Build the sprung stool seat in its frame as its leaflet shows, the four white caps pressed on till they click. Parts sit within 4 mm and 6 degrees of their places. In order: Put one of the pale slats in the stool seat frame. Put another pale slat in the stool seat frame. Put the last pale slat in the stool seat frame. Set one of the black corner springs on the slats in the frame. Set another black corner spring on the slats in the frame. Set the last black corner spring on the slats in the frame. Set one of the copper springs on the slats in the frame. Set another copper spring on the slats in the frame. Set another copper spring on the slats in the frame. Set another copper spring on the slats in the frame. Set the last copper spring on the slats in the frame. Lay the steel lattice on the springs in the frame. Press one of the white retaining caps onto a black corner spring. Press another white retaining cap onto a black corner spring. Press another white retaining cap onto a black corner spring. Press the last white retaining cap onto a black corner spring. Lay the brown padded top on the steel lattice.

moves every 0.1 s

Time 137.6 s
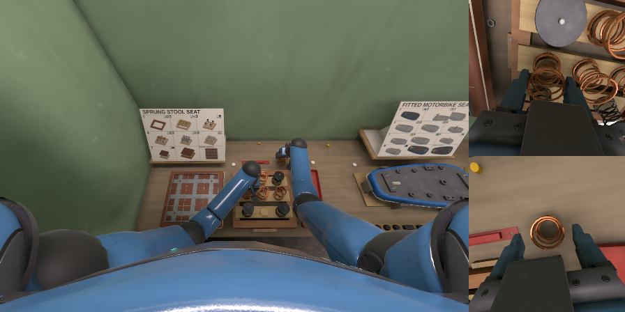C558 R569715383500594534600500501076e557639286 L513707325500600500600500500055e461646264 E500558

R500515507 L500507500
R500513505 L499506499
R500507502 L500504499
R500502500
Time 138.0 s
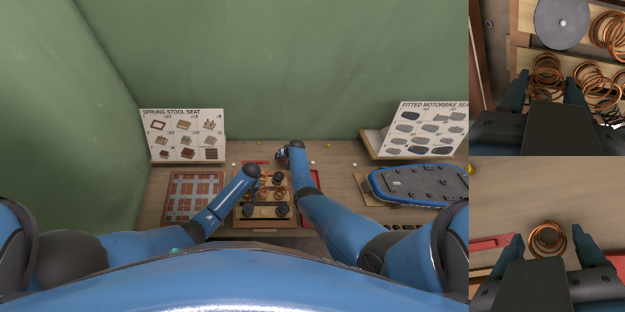C558 R569720384500594534600500501076e558636290 L513709325500600500600500500055e461646264 E500558

hold
R500499500500500500460 L500501499500500500510
R500499500500500500460 L500501499500500500509
R500500500500500500460
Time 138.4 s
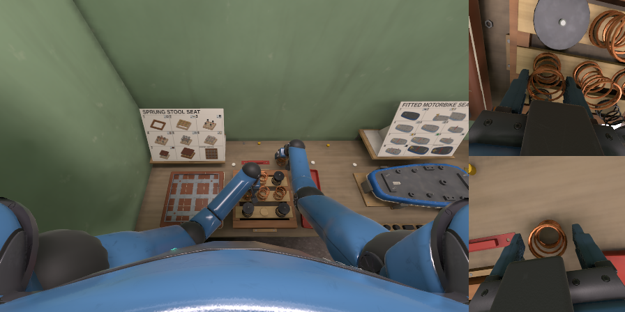C558 R569720384500594534600500501076e558637290 L513710325500600501600500500062e461646264 E500558

hold
R500500500500500500460
R500499500500500500460
R500499500500500500490
R500500500500500500490
